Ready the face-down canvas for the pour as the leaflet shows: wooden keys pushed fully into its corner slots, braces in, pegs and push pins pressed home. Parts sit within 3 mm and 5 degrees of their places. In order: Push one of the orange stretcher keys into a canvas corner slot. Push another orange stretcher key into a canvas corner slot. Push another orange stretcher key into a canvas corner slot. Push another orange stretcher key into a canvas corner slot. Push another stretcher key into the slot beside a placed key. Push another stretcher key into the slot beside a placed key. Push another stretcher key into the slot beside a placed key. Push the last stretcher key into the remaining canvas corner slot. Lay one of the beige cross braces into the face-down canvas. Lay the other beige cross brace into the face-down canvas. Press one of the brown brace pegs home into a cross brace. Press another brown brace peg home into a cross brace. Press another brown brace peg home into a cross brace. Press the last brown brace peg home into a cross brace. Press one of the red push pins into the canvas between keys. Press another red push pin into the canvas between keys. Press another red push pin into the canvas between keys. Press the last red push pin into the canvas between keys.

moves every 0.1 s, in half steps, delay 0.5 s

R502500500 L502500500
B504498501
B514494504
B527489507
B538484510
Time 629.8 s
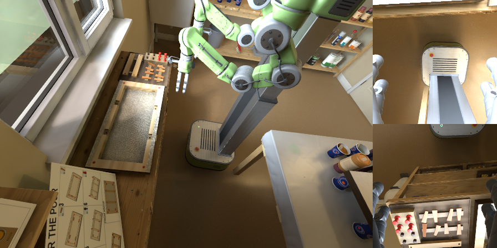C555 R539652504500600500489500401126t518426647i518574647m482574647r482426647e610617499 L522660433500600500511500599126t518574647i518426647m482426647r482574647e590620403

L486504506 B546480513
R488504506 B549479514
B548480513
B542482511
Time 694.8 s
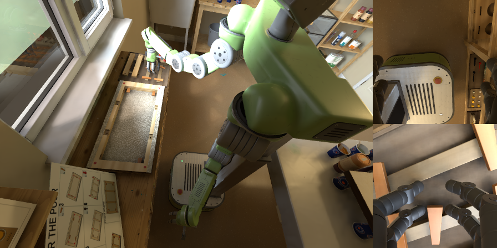C555 R475706507512599494461499408024t518480647i518520647m482520646r482479647e519642454 L539765271500600500401500515126t518574647i518426647m482426647r482574647e569665331

Rt500505500i500495500
Rt500505500i500495500m500499500
Rt500505500i500495500
Rt500501499i500498499m500497499r500502499
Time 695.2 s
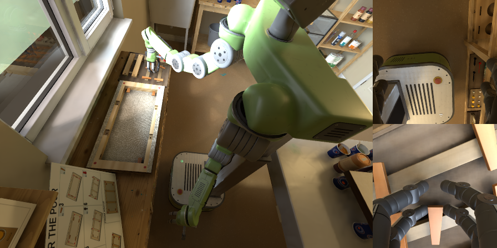C555 R475706507512599494461500408011t518487647i518514647m482518647r482483647e519642454 L539765271500600500401500515126t518574647i518426647m482426647r482574647e569665331

Rt500504497i500493496m500491497r500508497
Rt500509495i500486493m500484494r500515495
Ri500487493
Rt500501500i500498499m500496499r500504500
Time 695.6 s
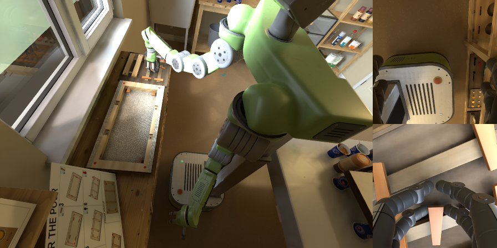C555 R475706507512599494461500408000t518493647i518508647m482519647r482483646e519642454 L539765271500600500401500515126t518574647i518426647m482426647r482574647e569665331

Ri500498499r500503499
Ri500498499
Rt500501499
R500486492
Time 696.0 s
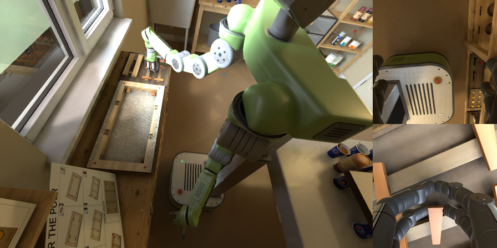C555 R475706507512599494461500408000t518494646i518506646m482517646r482484646e519642454 L539765271500600500401500515126t518574647i518426647m482426647r482574647e569665331

R497472482500496500500
R493460458500488500500t500502500i500497499
R488454428500480500500t500502500
R485462406500474500500t500502499
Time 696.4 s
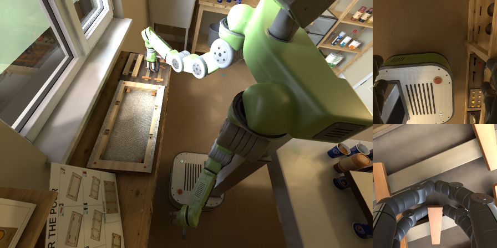C555 R475706507512599494461500408000t518494646i518507646m482517646r482483646e519642454 L539765271500600500401500515126t518574647i518426647m482426647r482574647e569665331

R483480396500472498500
R481492395498472498500
R479494395498470498500
R481496395498470498500e510498444 Le500502500
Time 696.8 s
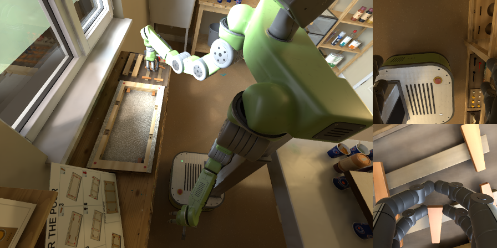C555 R474699501512599495467500406000t518493646i518507646m482517646r482483646e520644447 L539765271500600500401500515126t518574647i518426647m482426647r482574647e569665331

R481496395498470500500e512488446 Le500504500
R481496393498470500500e510490450 Le500504500
R481496393498470498500
R481496395498470500500
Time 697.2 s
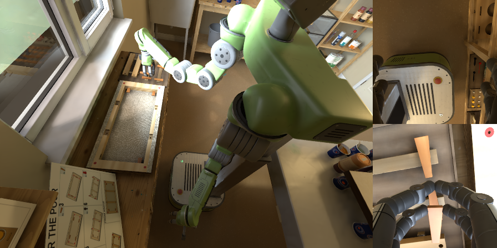C555 R469695479513599499487500401000t518493646i518507646m482517646r482483646e523648433 L539765271500600500401500515126t518574647i518426647m482426647r482574647e569665331

R481498395500470500500e507492458 Le500502500
R481498395500472500500
R481498395498472500500
R481500397498470500500
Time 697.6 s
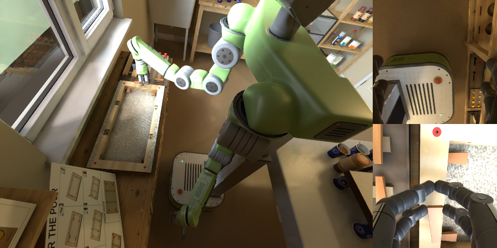C555 R465695456513599502510500401000t518493646i518507646m482517646r482483646e525646422 L539765271500600500401500515126t518574647i518426647m482426647r482574647e570666331

R481500397498470500500
R481500397498472500500
R481500397498472500500
R483502396498470500500
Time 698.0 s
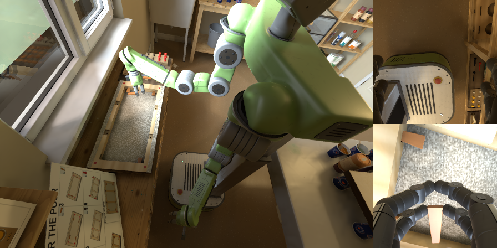C555 R460694432513599505532501405000t518493646i518507646m482517646r482483646e526646413 L539765271500600500401500515126t518574647i518426647m482426647r482574647e570666331

R483502396498470500500
R481502397498472502500
R481502397498472502500
R481502397498470500500
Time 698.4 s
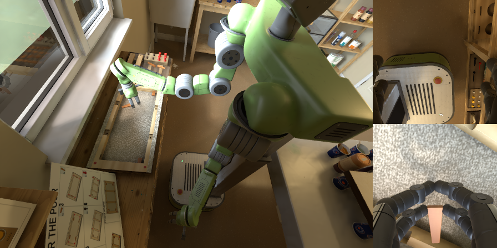C555 R455695407512599508555500417000t518493646i518507646m482517646r482483646e523645405 L539765271500600500401500515126t518574647i518426647m482426647r482574647e570666331

R481502397498470500500
R481506397498470502500
R481512399498472502500
R483526408498474502500
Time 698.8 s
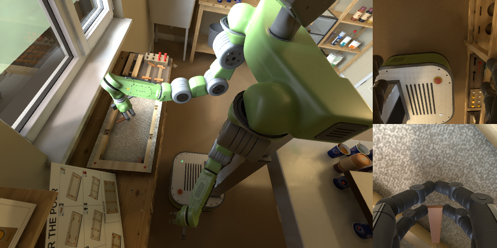C555 R451695386510599510570500429000t518493646i518507646m482517646r482483646e518644396 L539765271500600500401500515126t518574647i518426647m482426647r482574647e570666332

R486546424498478502500
R491548450498486502500
R495534480498494502500
R500518496
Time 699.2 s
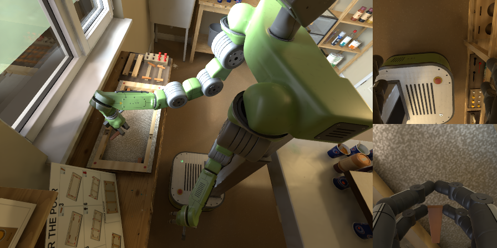C555 R446697360508599512586499449000t518493646i518507646m482517646r482483646e511641384 L539765271500600500401500515126t518574647i518426647m482426647r482574647e570666332

hold
R502500504498500502500
hold
hold
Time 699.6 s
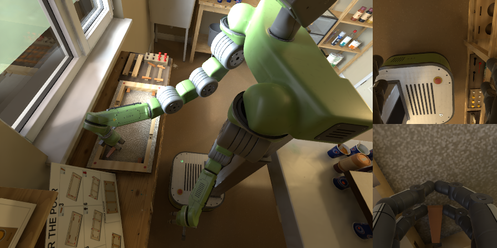C555 R443706349507599514591499459000t518493646i518507646m482517646r482483646e507640377 L539765271500600500401500515126t518574647i518426647m482426647r482574647e570666332

hold
hold
R502498504
hold
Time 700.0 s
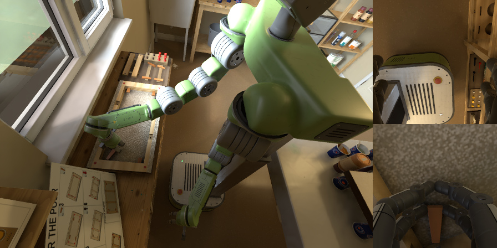C555 R443707349506599513592500460000t518493646i518507646m482517646r482483646e507641377 L539765271500600500401500515126t518574647i518426647m482426647r482574647e570666332

hold
hold
hold
hold
hold
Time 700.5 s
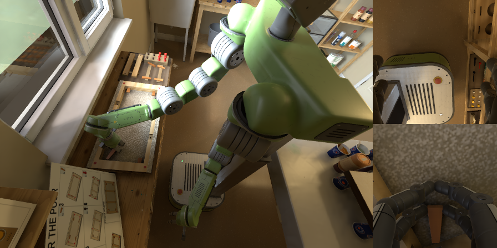C555 R443707349506599513592500460000t518493646i518507646m482517646r482483646e508641377 L539765271500600500401500515126t518574647i518426647m482426647r482574647e570666332

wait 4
R498500496496500502500
R496500490492500502500
R496500490
R496498490
R498498490
R500498492
R500498494
hold
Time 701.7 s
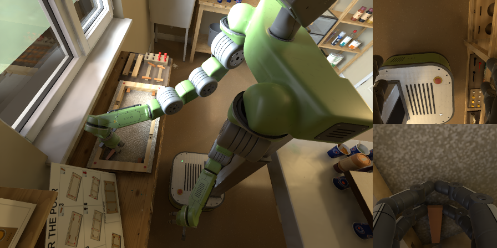C555 R443708347505599510591499460000t518493646i518507646m482517646r482483646e507641377 L539765271500600500401500515126t518574647i518426647m482426647r482574647e570666332

R502498502
hold
hold
hold
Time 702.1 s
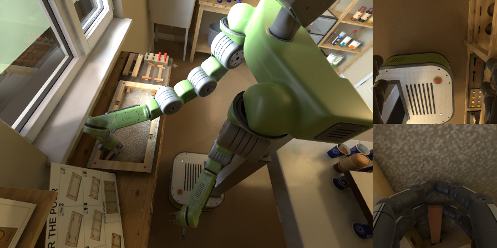C555 R442708345505599509592499460000t518493646i518507646m482517646r482483646e506639376 L539765271500600500401500515126t518574647i518426647m482426647r482574647e570666332

R500498496
R500498490
R502498492
hold
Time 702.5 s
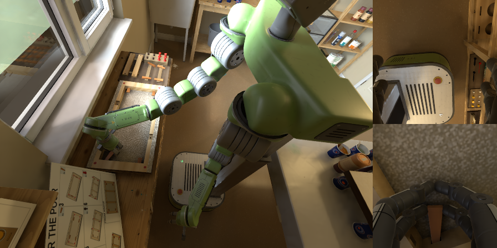C555 R442708345505599509592499460000t518493646i518507646m482517646r482483646e506639376 L539765271500600500401500515126t518574647i518426647m482426647r482574647e570666332

Rt500498500i500501499m500498499r500503499
Rt500491501i500508501m500501500r500499500
Rt500487501i500513501m500503500r500497500
Ri500512501m500503500r500497500
Rr500497500
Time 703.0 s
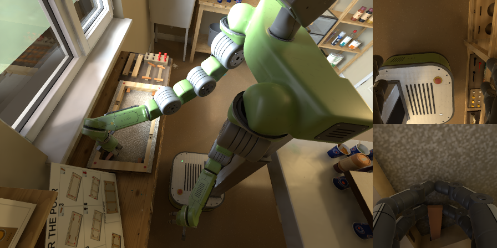C555 R441708343505599509592499460000t518493646i518507646m482517646r482483646e505639375 L539765271500600500401500515126t518574647i518426647m482426647r482574647e570666332

Rr500499500
hold
R502498502
R506496514r500499501
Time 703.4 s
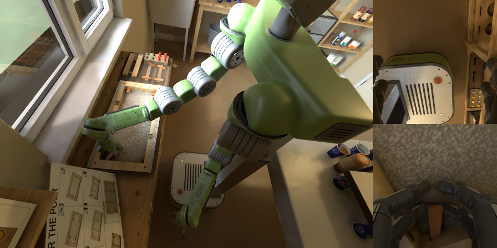C555 R441708343505599509592499460016t518483647i518515646m482519646r482481646e505639375 L539765271500600500401500515126t518574647i518426647m482426647r482574647e570666332

R513496524
R523498521
R528502511
R528504499
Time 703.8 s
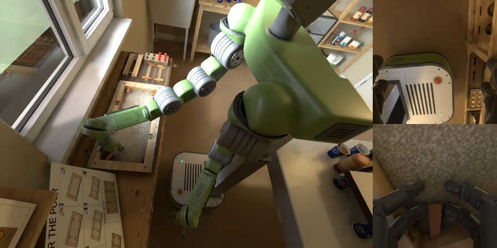C555 R441708343505599509592499460024t518480647i518520647m482520647r482480646e506639375 L539765271500600500401500515126t518574647i518426647m482426647r482574647e570666332

R524504491r500500499
R510502490
R498500488
R492498492
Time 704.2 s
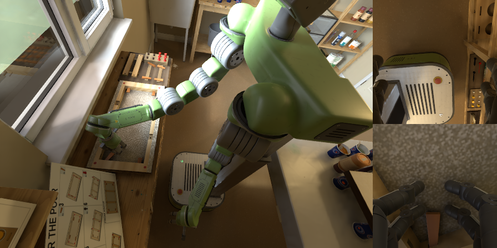C555 R446708347505599509592499460024t518480647i518520647m482521647r482479647e510643378 L539765271500600500401500515126t518574647i518426647m482426647r482574647e570666332

R488496498
R486494498
R486494496
R488496494
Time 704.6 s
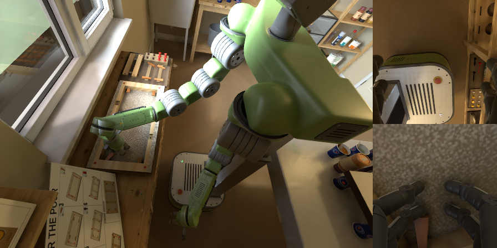C555 R447708344505599509591499460024t518480647i518520647m482521647r482479646e511644377 L539765271500600500401500515126t518574647i518426647m482426647r482574647e570666332

R490494492
R492496490
R494496490
R496496492
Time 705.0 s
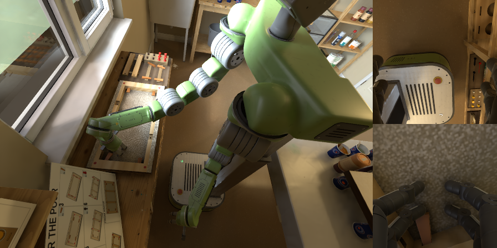C555 R444708344505599509591499460024t518480647i518520647m482521647r482479646e508641376 L539765271500600500401500515126t518574647i518426647m482426647r482574647e570666332

R498498494
hold
hold
Rr500501501
